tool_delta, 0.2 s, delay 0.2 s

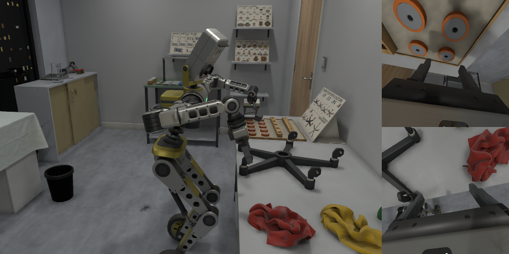R 224 451 1056, 37 93 -5, -14 0 -99, 110. L 433 563 2070, 6 86 50, -99 0 13, 68. Base. Camera 634, 0 31 95, 100 0 0

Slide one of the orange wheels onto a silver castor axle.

L502500511500500500500 B500500500
